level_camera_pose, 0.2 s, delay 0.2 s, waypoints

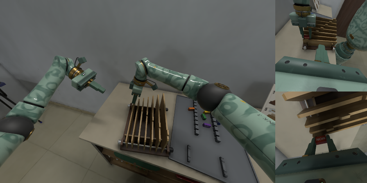R -19 420 396, -22 97 -6, -15 -10 -98, 33. L -174 311 354, 82 50 -27, -31 -1 -95, 0. Base. Head 0 42. Camera 1321, 0 67 74, 100 0 0
R495605349478597494485490402033 L456578338582550473469499405000 B500500500 E500500

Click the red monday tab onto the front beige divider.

R495606349459591505487499401023 E500501
